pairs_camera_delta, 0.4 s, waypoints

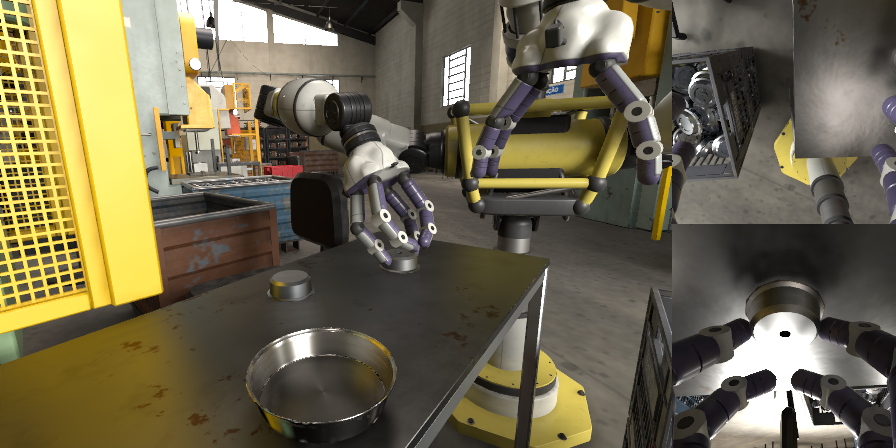R 150 49 725, 37 91 -19, 75 -16 64, 67, tips 29 -45 234, 29 48 234, -29 20 228, -29 -21 228. L 366 -95 572, 3 98 22, -72 -13 68, 202, tips 29 117 235, 29 -117 235, -29 -117 235, -29 117 235. Camera 257, -3 -98 -22

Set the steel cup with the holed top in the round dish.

R: position x=+0 y=-3 z=-1 rotation rx=-0.1 ry=+0.0 rz=+0.0 grip=-15 thumb thumb_x=+0 thumb_y=+22 thumb_z=-6 index index_x=+0 index_y=-32 index_z=-9 middle middle_x=+0 middle_y=-5 middle_z=-1 ring ring_x=+0 ring_y=+5 ring_z=-1
